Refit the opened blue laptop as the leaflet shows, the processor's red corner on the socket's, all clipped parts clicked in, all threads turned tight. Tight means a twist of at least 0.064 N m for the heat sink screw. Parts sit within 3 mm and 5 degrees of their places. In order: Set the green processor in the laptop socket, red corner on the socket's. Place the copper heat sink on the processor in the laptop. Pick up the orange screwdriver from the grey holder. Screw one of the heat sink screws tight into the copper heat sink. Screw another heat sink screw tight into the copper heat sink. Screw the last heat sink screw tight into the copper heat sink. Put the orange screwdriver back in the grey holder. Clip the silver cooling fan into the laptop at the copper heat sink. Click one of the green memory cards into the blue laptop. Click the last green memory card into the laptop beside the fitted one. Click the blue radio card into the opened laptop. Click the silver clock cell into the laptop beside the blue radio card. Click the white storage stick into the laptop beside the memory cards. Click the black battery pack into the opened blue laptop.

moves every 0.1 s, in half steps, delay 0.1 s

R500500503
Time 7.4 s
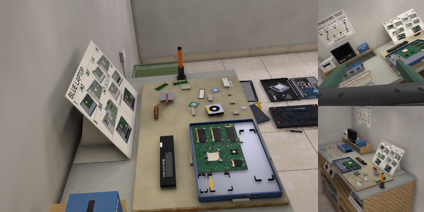C533 R613615367401507516517535592110e680527390

B502498500
B509492500
B517484500
B525476500
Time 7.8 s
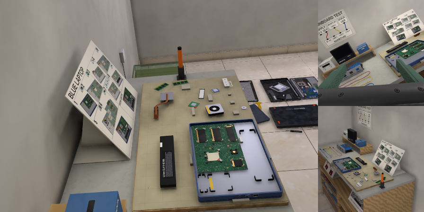C533 R612615370401507516517535592110e679527392

B533469500
B539464499
B542460499
B545457500
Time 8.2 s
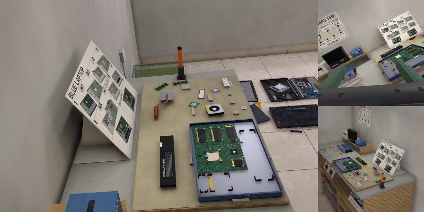C533 R605615390402507516517535592110e672527410

B547456500
B546456500
B544458500
B541462499
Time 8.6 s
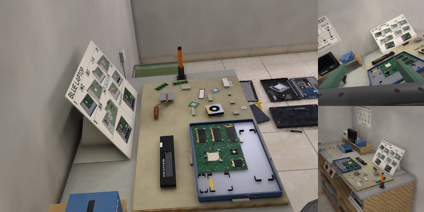C533 R595615416402507516517535592110e663527436

B536467499
B529472500
B522479500
B514487500
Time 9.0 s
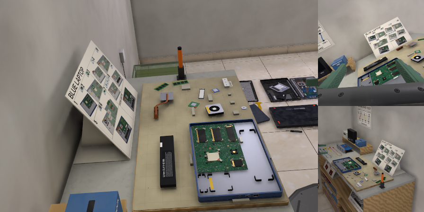C533 R587615436402507516517535592110e655527457

hold
hold
hold
hold
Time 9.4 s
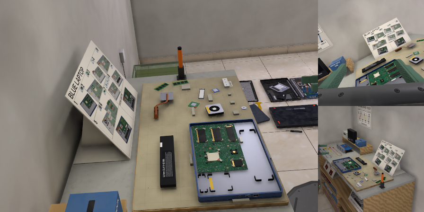C533 R586615438402507516517535592110e653527461

hold
R491490514486508499500
R480480523469518495460
R475478530454526493460
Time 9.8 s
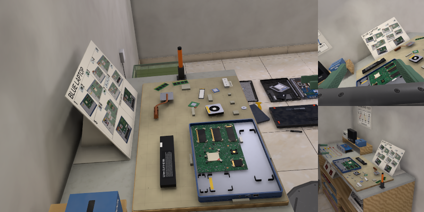C533 R585613440402509520522542588110e653526463

R475482532443532489460
R475488532437536486460
R474490531436536487463
R475492530434536489500
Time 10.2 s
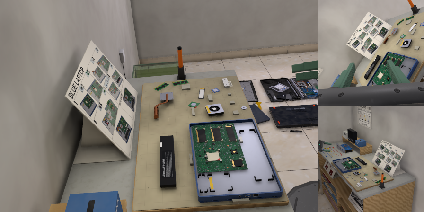C533 R579610446411530535545571554070e657524477

R477494528434538489500
R478494527435538490500
R478494527437540492500
R477496528435540493500
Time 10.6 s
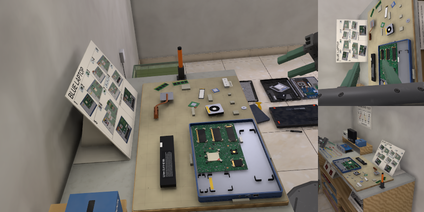C533 R574609452425555537559581499049e662523487

R478498527435540493500
R478498527437542494500
R478498527438544496500
R477498528439544497500
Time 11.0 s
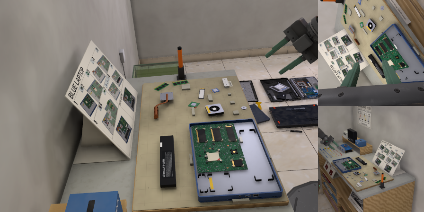C533 R569608458439575526553563444049e667523493

R476498527441544499500
R477500525439546500500
R478502527439548500500
R477502528442548500500
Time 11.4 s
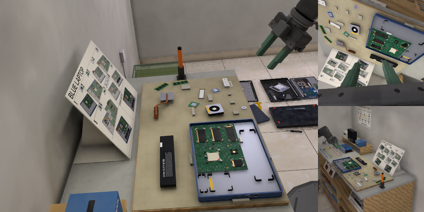C533 R564608464446584508527526407049e671524494

R475500530443548502500
R475502530442548503500
R477504528442548503500
R476504527445550504500
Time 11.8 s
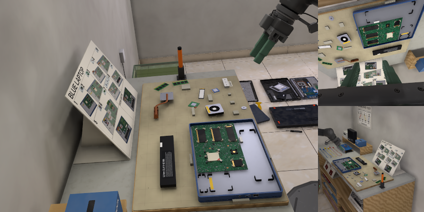C533 R558609470444583490490482402049e673524493

R474504528445552504500
R475506530443550505500
R475508530443550505500
R475508530445552504500
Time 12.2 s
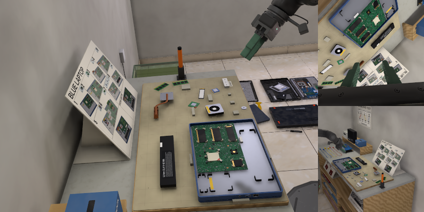C533 R553610476436574478458442430049e673524490

R475508530445552504500
R474510531446552505500
R474512531447552504500
R474512531447554504500
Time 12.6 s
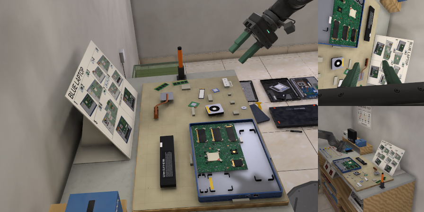C533 R547612483425562478441421481049e668523488

R474512531446554505500
R472516532446554505500
R471516534447554504500
R472520532447554504500
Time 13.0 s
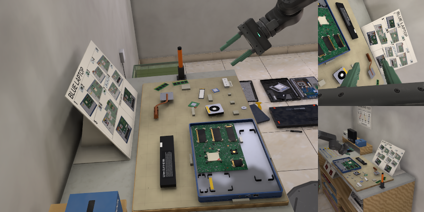C533 R540615490415552488448424539049e661523488

R472522532450556504500
R471524534450556504500
R471524534450556504500
R469528535452558503500
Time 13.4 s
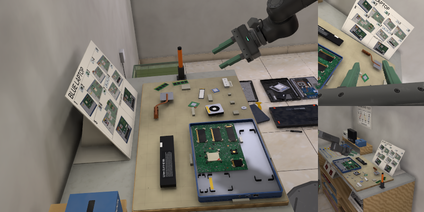C533 R534620497412548505476447582049e651524488

R469536535453560501500
R469542535453560501500
R469550535455560500500
R469564538459558499500
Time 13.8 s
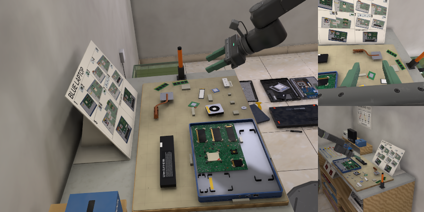C533 R527629505419553527519481596049e638526488

R471574536466550495500
R478570527478534493500
R488556516489518494500
R497530508496508495500
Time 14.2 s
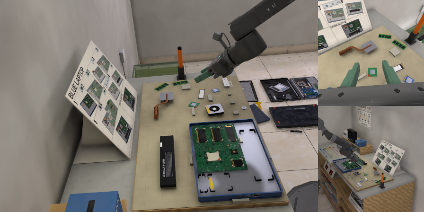C533 R521645512432563538549500587049e620532490

R500508503
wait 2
R503498500
hold
R506496500
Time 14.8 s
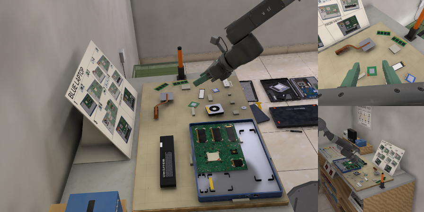C533 R520647512434564539551500586049e616534491

hold
hold
hold
R495488504500500506500
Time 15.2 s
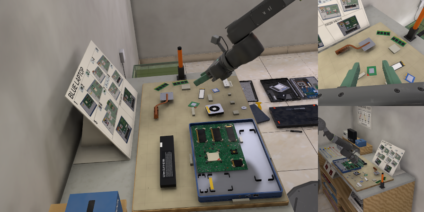C533 R521647512434564539551500586049e616533491

R490482506501500510500
R484508509501500510500
R480542510501500507500
R481570509500500500500
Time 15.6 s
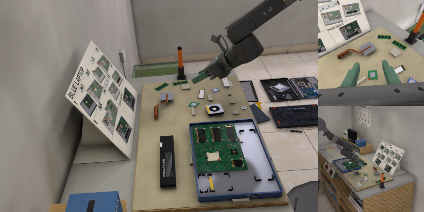C533 R518646514431561539551503586049e614534490

R488582508499500493500
R495574504501500492500
R500556503501500492500
R503530500
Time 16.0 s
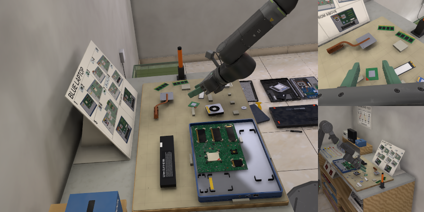C533 R515663515433563539551501586049e600543490

hold
hold
hold
R494510502
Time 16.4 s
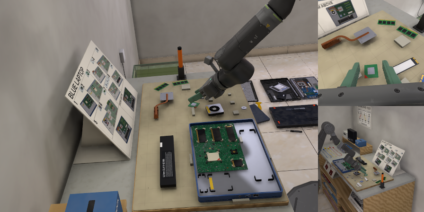C533 R515667515434564539551500586049e597545490

R487522506
R487526506
R493522504
R498516501
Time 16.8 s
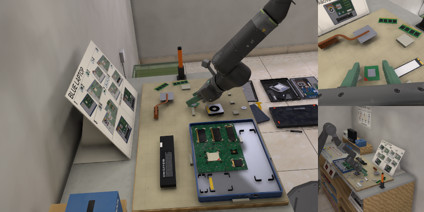C533 R512671516434564539551500586049e593548490

R501510502
R503506500
hold
R501502502500500500460
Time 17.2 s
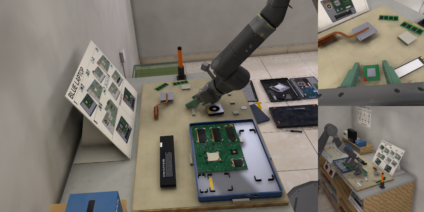C533 R512674516434564539551500586049e591550490

R501502502500500500460
R503502500500500500460
hold
R503502500499500498465
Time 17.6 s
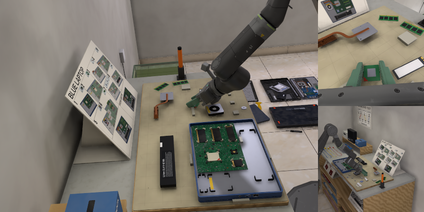C533 R512674516434564539551500586034e591550489

hold
hold
hold
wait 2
R503478492500498503500
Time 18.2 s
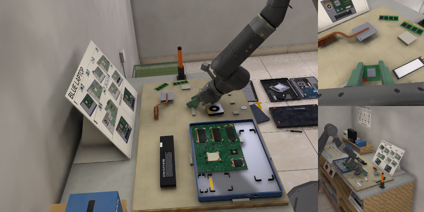C533 R512674516434564539551500586034e591550490

R504456478500496503500
R508450445500490503500
R511458413500482503500
R514468395500478503500
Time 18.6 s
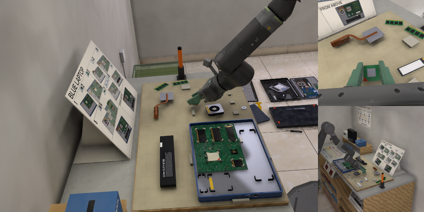C533 R513666508431563535546501589034e596545487

R514476389500478500500
R513484387500478500500
R513490387499478498500
R513494387499478498500
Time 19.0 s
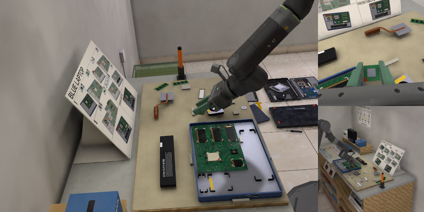C533 R516661483426563523530501595034e603541478

R512496386500476500500
R513502385500476500500
R513506387499478498500
R513508393499480498500
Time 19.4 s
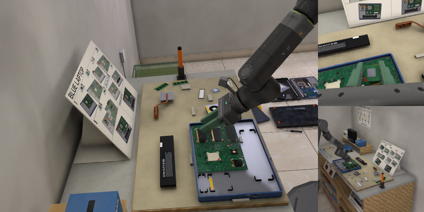C533 R518661457423563510514500599034e606541468

R512512402500480500500
R509518420502484499500
R508518442500490497500
R505512469499494498500
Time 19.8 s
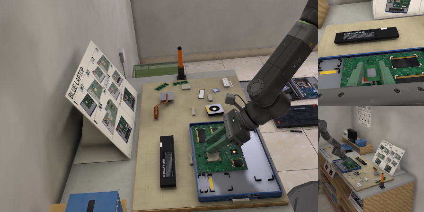C533 R520665437423564501501499600034e606544459

hold
hold
hold
hold
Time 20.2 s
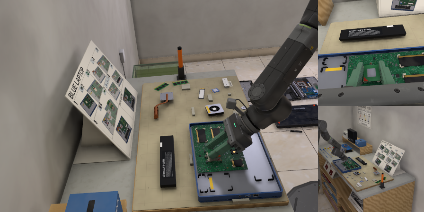C533 R520666435424564499499500600034e605545457

hold
hold
R500498503
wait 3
R502506499
R499512498
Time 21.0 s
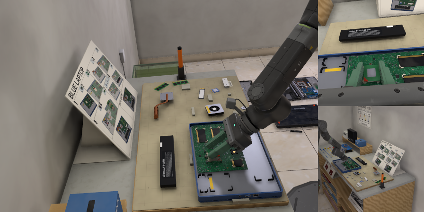C533 R520666435424564499499500600034e605545457

R500512500
R501508502
R503504500
R501504502
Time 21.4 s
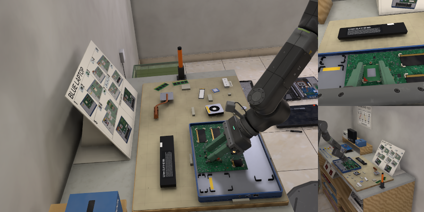C533 R520668434424564499499500600034e603547455

hold
R501502502
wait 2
R501498502
hold
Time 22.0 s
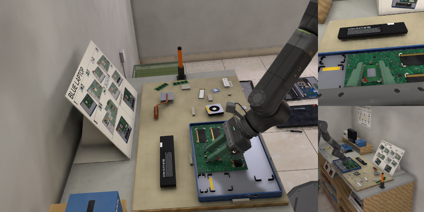C533 R520669434423564499499500600034e603547455

hold
hold
R501500502500500500510
R501500502500500500507
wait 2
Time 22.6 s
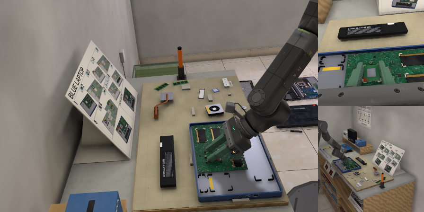C533 R520669434424564499499500600034e603547455

hold
hold
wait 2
R501478510498500501500
R494460524498500504527
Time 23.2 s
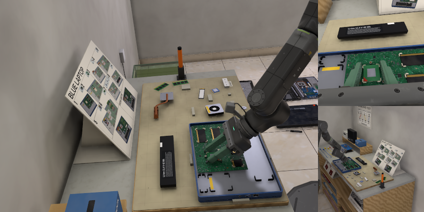C533 R520669434424565499499500600041e603547455

R482458558498500504500
R470466587497500503500
R463474607
R462482611498502501500
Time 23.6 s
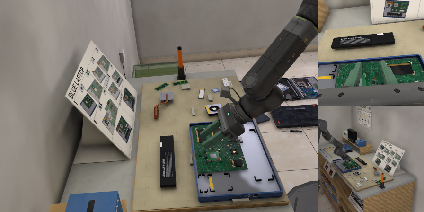C533 R516661446422563498499502600042e606542464

R460488612
R461490614
R463492615
R461496614
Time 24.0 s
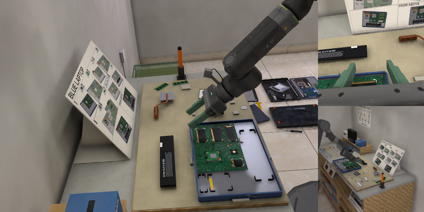C533 R506658471422562498500502600068e603542477

R461498614
R461498614501500502500
R461502614
R463506612503500500500
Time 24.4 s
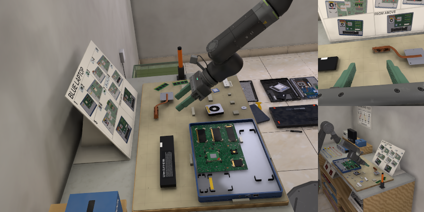C533 R497658496422562498500502600068e598544490

R465508605
R468510594503500503500
R474514576
R482516556501502502500
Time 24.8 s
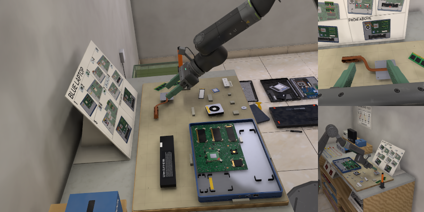C533 R489660519421562499499501600068e592550502

R493508528
hold
hold
hold
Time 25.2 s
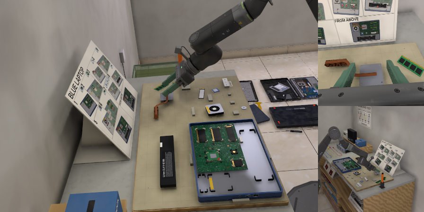C533 R486663527421561500500500600068e589554506

R501500502
hold
R497504500
R489516496
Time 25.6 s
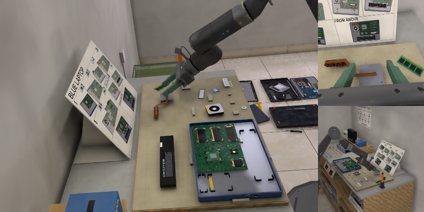C533 R486663527421561500500500600068e589554506

R485524495
R489524496
R494518500
R498514501
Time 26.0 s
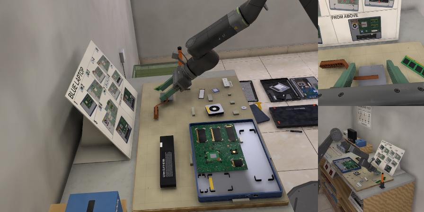C533 R483668526421562500500500600068e586557507

R501508502
R503502500
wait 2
R503498500500500500460
R503498500500500500460
